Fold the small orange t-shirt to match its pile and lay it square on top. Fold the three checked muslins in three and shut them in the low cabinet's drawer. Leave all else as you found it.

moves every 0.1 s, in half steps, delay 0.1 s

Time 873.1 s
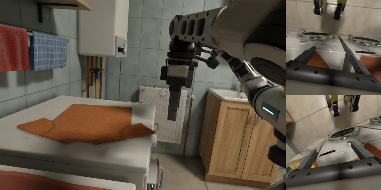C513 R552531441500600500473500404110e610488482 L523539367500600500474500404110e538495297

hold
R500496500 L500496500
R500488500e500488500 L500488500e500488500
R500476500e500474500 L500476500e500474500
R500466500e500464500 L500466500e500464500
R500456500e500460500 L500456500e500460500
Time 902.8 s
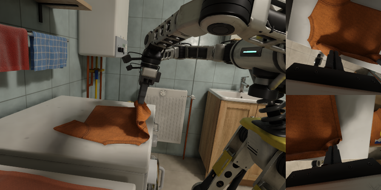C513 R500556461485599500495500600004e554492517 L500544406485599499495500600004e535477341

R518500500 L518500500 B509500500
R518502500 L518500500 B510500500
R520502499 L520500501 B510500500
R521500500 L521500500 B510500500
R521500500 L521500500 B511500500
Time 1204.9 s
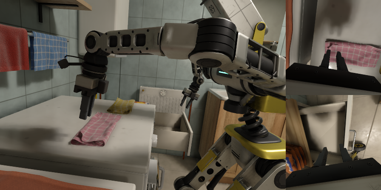C513 R578585558469595502594531512039e577465539 L459551378482598502514500599020e533494345

R437458513506482482500
R441460511504484483500
R463476506501490489500
hold
R498500501
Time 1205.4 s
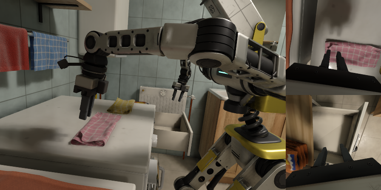C513 R567577560481598501595518524042e562461527 L458551378482598503514500599020e533494345

hold
hold
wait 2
R500500503501500502500
R498502507504500502500
R495504512504498502500
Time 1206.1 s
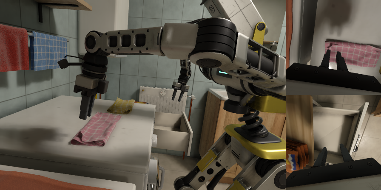C513 R566577561480598503595519524042e563460527 L459551378482598503514500599020e533494345

R490504519507496502500
R488506526511496504500e526498515
R487508530512496505500e538498520
R483508536514496504500e544500523
R479508540515496503500e546504526
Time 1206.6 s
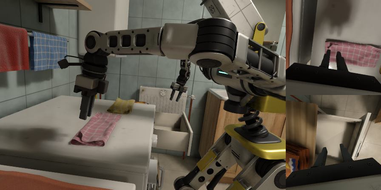C513 R563579568476597511594519530042e570461532 L459551378482598503514500599020e533494345

R476510542517496504500e549508529
R474510544517496504500e553514531
R474510544517498501500e557518532
R470512542516498500500
R467512539514498498500
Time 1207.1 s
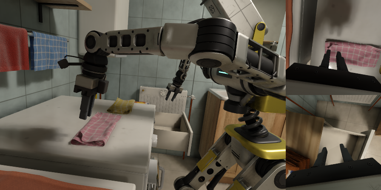C513 R555583580474593526592516536042e583465540 L459551378482598503514500599020e533494345

R464512534511498498500e566540536
R460510527509498498500e567548537
R458510518505498496500e553552533
R453506509502496493500e540556531
R449506496498494491500e531562529
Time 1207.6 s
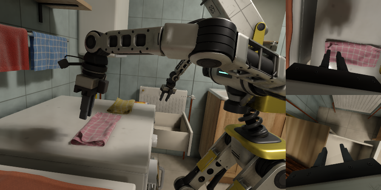C513 R545585585477593530592510539042e598478549 L459551378482598503514500599020e533494345

R444500488492492491500e524564527
R442496479486490491500e514566525
R439488466485484492500e503564521
R435480456482480492500e494564518
R435470450479476491500e486560515
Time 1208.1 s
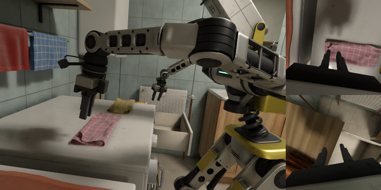C513 R528583578482597516587508549042e601496556 L459551378482598503514500599020e533494345

R437460443476472494500e478554511
R441450438476468497500e475548508
R445440437477466498500e468542506
R452432436477462498500e461536504
R459428438479460500500
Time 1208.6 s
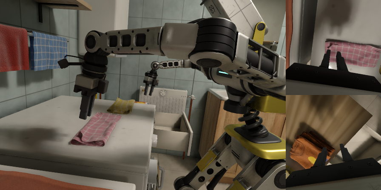C513 R513568561484598489568519570042e593508558 L459551378482598503514500599020e533494345

R466424439480460501500
R474422443481460503500
R481424450484460503500
R488428455485462505500
R494432460488466505500
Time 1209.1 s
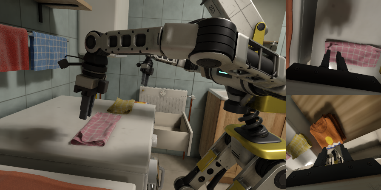C513 R506547547490594469538533587042e582512557 L459551378482598503514500599020e533494345

R498436467491468505500e472494495 Le500502500
R500444473491472505500
R503452479493476504500
R504464483495480504500
R502474487497486503500
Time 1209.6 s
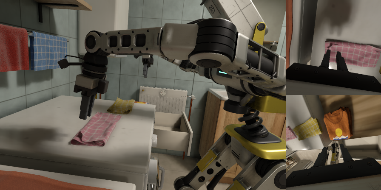C513 R506533540494592460514540591042e576511556 L458551378482598503514500599020e533494345

R501484492498492501500
hold
hold
hold
R483520483487500501504
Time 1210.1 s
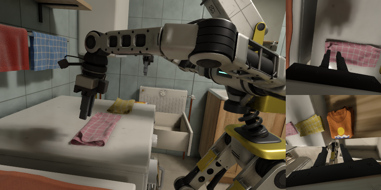C513 R506531539495591460510541591042e574511555 L459551378482598503514500599020e533494345

R463540466476500503507
R455550460473500502500
R455548460471500504503
R457546460471500504500
R456546461471500504503
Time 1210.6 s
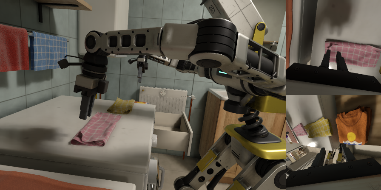C513 R495543529494578438509562578052e569515554 L459551378482598503514500599020e533494345

R456546461473500502500
R456546461474502504503
R456546461473502505500
R459544462473500505500
R473542463479500503500
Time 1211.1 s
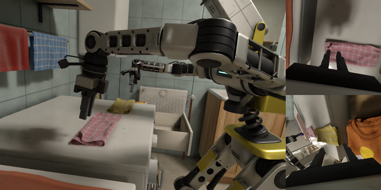C513 R484555518491560420506580559058e559523549 L459551378482598503514500599020e533494345

R488540462484500500500e492518491
R495538464487500501500e500514494
R495536467489500502500
R497534479
R501532492
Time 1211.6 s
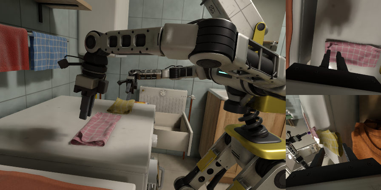C513 R482566509491550414505587550058e557528547 L458551378482598503514500599020e533494345

R500530497
R499528498
R500516500
hold
R500500500
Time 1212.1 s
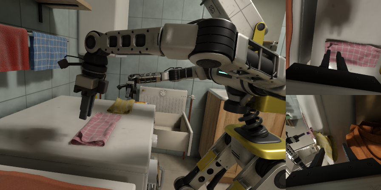C513 R482571509491550414505587550058e557530546 L459551378482598503514500599020e533494345

hold
R500500497
R499500490498500501500
R497502481
R496502474
R496500474
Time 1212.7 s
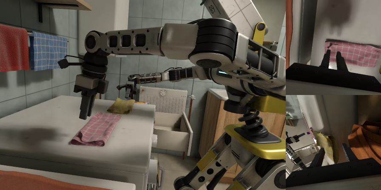C513 R481572505490549414505587549058e557530546 L459551378482598503514500599020e533494345

R497500476500502500500
R499502477500502500492
R499500487
R499498498500500500489
R498496504
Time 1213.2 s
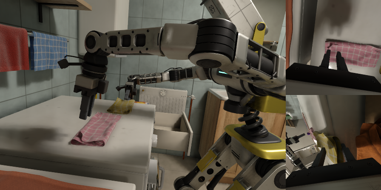C513 R481571501490549414506587549042e557530546 L459551378482598503514500599020e533494345

R500496506500500500493
hold
R501496504500500500492
R501496504
R501496504500500500492
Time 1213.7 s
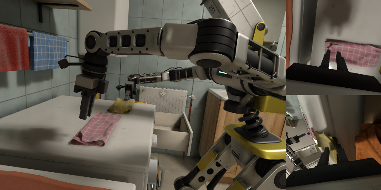C513 R481570502490549414506587549019e557530546 L459551378482598503514500599020e533494345

R500498503
R500496503500500500495
R500496503
R501496502500500500496
R500496500
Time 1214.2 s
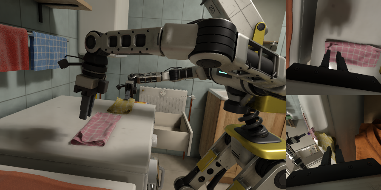C513 R481569503490549414506587549010e557530546 L459551378482598503514500599020e533494345

R500496500500500500497
R500496500
hold
R500498500
R500498500500500500495
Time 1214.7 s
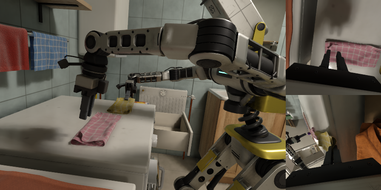C513 R481569503490549414506587549003e557529546 L459551378482598503514500599020e533494345

hold
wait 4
R500498500 L500496500
R500486500e499482498 L500484500e500480500
R500468500e499464498 L500466500e500462500
R500454500e500452500 L500454500e500452500
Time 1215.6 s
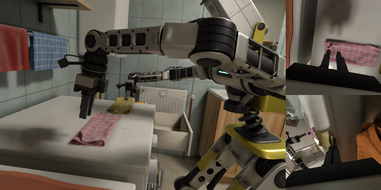C513 R481566503490549414506587549003e557525546 L458548378482598503514500599020e533490345

R500448500e501452502 L500450500e501452502
R500446500e501454502 L500446500e501452502
R500452500e500456500 L500450500e500456500
R500456500e500456500 L500456500e500456500
R500466500e499460498 L500466500e500460500
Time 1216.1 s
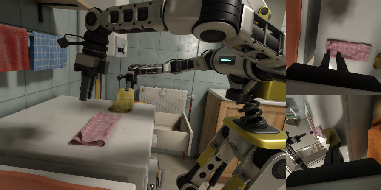C513 R481552503490550414506587549003e558513547 L459534378482598503514500599020e533477345

R500480500e499472498 L500480500e499472498
hold
hold
hold
hold
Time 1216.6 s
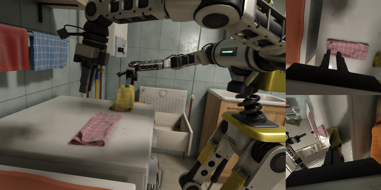C513 R481549503490549414506587549003e557509546 L459531378482598503514500599020e533474345

hold
R501472502511500498500
R505444503526500496500
R507430505531500497500
R505432503531500497500
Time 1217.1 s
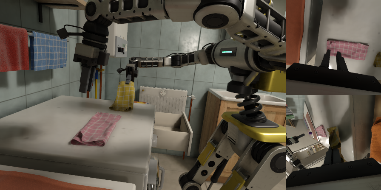C513 R482541503491560420507580559003e559503548 L459531378482598503514500599020e533473345

R505434503530498495500
R507434505530498495500
R511438506527500498500
R515442511524500497500
R517442514521500497500
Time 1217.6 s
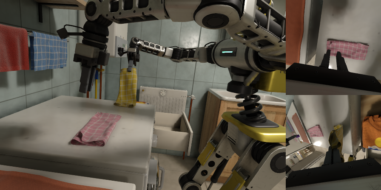C513 R484523505493579440509561579003e557495548 L459531378482598503514500599020e533473345

R516442512521500497500
R516442512521500497500
R519446513521498497500
R536468514516498497500
R556490515513500497500
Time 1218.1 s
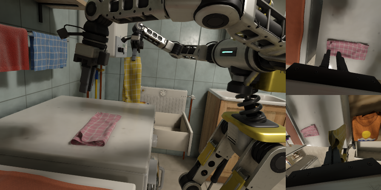C513 R489508508495590456509544589003e556489548 L458531378482598503514500599020e533473345

R563498517511500498500
R564500516510500499500
R564500516509500498500
R564502516509500498500
R564506513509500498500
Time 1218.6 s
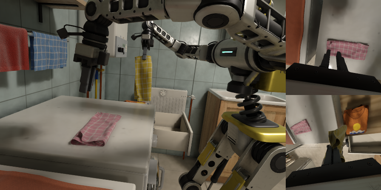C513 R506508513496594466511535593003e570490554 L459531378482598503514500599020e533473345

R564512510507500499500
R564514510506498498500
R564514510504498499500
R563514512504500499500
R564514510504500499500
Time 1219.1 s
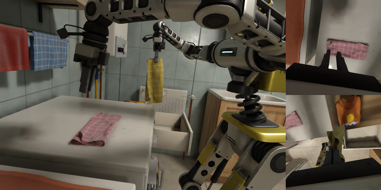C513 R524512516496596471510529595003e587490558 L458531378482598503514500599020e533473345

R563514509506500498500e562504504
R562516510e562510502
R553530512
R545546512
R539554511499500498500
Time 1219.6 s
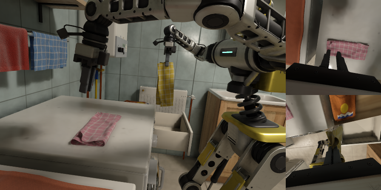C513 R541519519497597474511526596003e606491557 L459531378482598503514500599020e533474345

R537554513497500500500
R537554513
R539554511498500501500
R537554513498500501500e557506480
R537554513497500500500e554508477 Le502500499
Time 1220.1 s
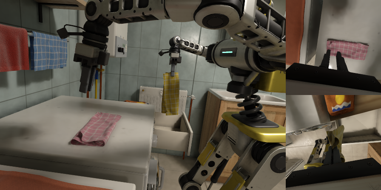C513 R550533522497596472511528595003e623492552 L459531378482598503514500599020e533474345

R539554511497500500500e550504478
R536556511497500500500e546502476 Le502500499
R527558506e531500484
R517560501498500501500e518500490
R513562499497500500500e510502494 Le500498500
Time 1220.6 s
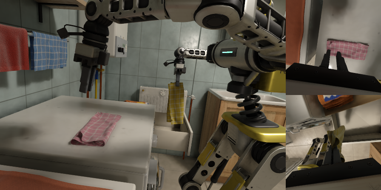C513 R559550524497595469511531595003e633493547 L459531378482598503514500599020e533474345

R510562499497500500500e505502496 Le502496499
R510562499498500501500e503500500
R510562499498500501500e500502500 Le500502500
R513560499496500501500e498506501 Le500498500
R510556499e494506502
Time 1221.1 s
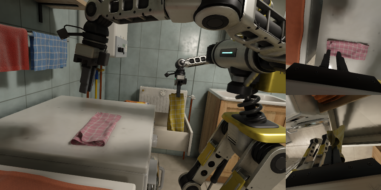C513 R562566524497594467510533594003e633493547 L458531378482598503514500599020e533474345

R507536499
hold
hold
hold
hold
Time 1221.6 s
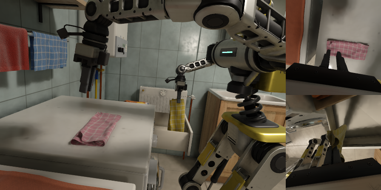C513 R563572524496594466510534593003e632494547 L459531378482598503514500599020e533474345

hold
hold
hold
hold
R497518487497500500500
R495534473494500500500
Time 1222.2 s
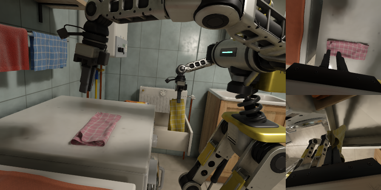C513 R563572524496594466510535593003e631494548 L459531378482598503514500599020e533474345

R494540468493502501500
R496538474494502502500
R499534498491500502500
R503530524489500502500e497516500
R503528537486500502500
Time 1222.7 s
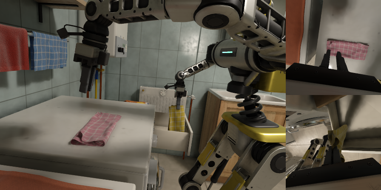C513 R562582519496591459510542590003e626497550 L459531378482598503514500599020e533473345

R504526539489500502500
R506530537493500501500
R505534536496500501500
R503534534497500500500
R503534534497500500500e485518505
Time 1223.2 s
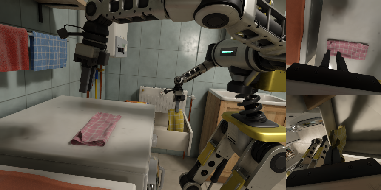C513 R563592530495587451510549586003e623500551 L459531378482598503514500599020e533473345

R503536534e487520503
R505534533498500501500
R504530529
R504522526497500500500e459484517
R503522524497500500500e414450532
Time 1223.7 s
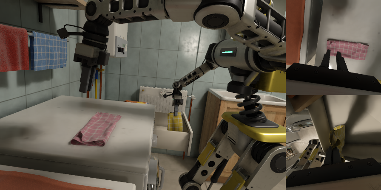C513 R564600538494586449510551585003e617502553 L459531378482598503514500599020e533474345

R504530529497500500500e396450530
R502538533500500500500
R502542538506500500500
R502544538510500499500
R503544537510500499500
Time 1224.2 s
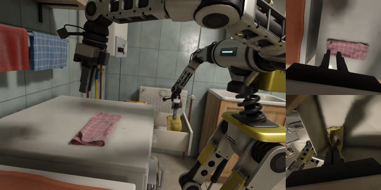C513 R565609547495587450510550586003e591496558 L459531378482598503514500599020e533473345

R504546539511500501500
R504546539513502499500e458534491
R503546540511502498500e470536489
R504546539511500498500e478544490
R503544537513500499500e484544490
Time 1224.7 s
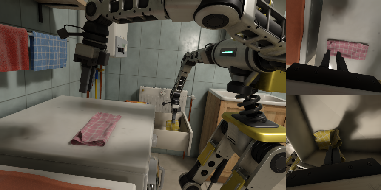C513 R566622557496591459511541591003e579506555 L459531378482598503514500599020e533474345

R505540536517500498500e492530491
R503536531520500499500e498524494
R505534530520500499500e498522494
R503534531521500497500e495526494
R503534531521500497500e495524491
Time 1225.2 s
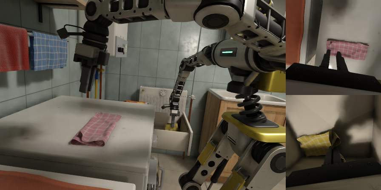C513 R567632566497597474511526596003e578513553 L459531378482598503514500599020e533474345

R504530529519500497500
R503518516510500499500
hold
hold
R498500501503500500500
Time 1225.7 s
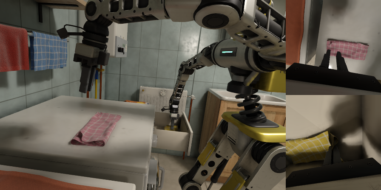C513 R568637571498599484511516598003e577517552 L459531378482598503514500599020e533473345

R500504506507500499500
R501510510511500498500
R501512510514500498500
R501512510516500497500
hold
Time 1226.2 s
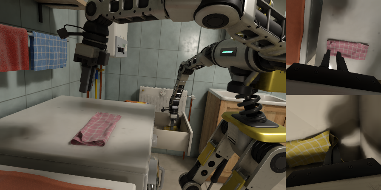C513 R568639573499600493511507599003e576517551 L459531378482598503514500599020e533474345

hold
R500500500501500502500
hold
hold
R501502504502500499510
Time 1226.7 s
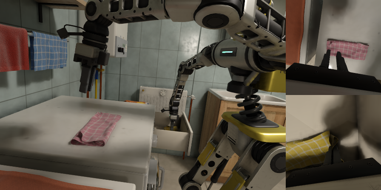C513 R568640573499600497511503599003e576517551 L459531378482598503514500599020e533474345

R502502509504500499513
R501502510504500499500
R502500509504500499515
hold
R501498502500500500515
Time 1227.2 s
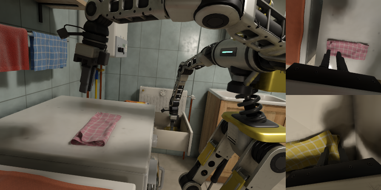C513 R568640575500600500511500599031e575517551 L459531378482598503514500599020e533473345

R501496502500500500500
R500492500
R499474498
R499456498
R500446497e517442520
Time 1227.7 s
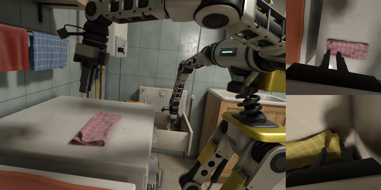C513 R568636575500600500511500599046e576511553 L458531378482598503514500599020e533473345

R500448494e524448519
R502468496
hold
hold
hold
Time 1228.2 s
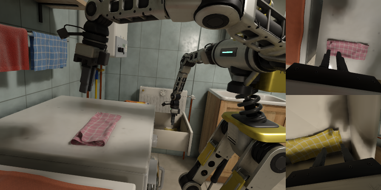C513 R569627575500600500511500599046e579503556 L459531378482598503514500599020e533474345

R497478497
R495458494
R495450494
R498448494
R495432491e582462503 Le500500500
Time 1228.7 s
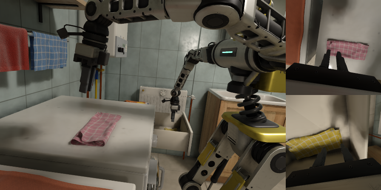C513 R567617573500600500511500599046e592496558 L459531378482598503514500599020e533474345

R493412492e581454496
R493400495
R484402490
R464412483500498503500
R441422475
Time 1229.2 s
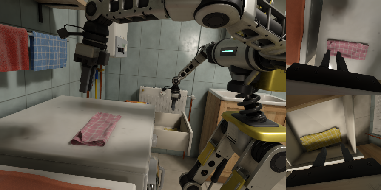C513 R563592570499600500511500599046e611485555 L459531378482598503514500599020e533473345

R428426469498500504500
R424426468500500506500
R424426468500500506500
R426428469500500506500e487512503
R426428469
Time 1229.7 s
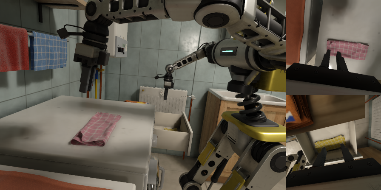C513 R543572562494600501511500599046e611485556 L459531378482598502514500599020e533473345

R427430465500498506500
R434450449
R444474429501500504500
R447486421501500504500
R449486420500500506500
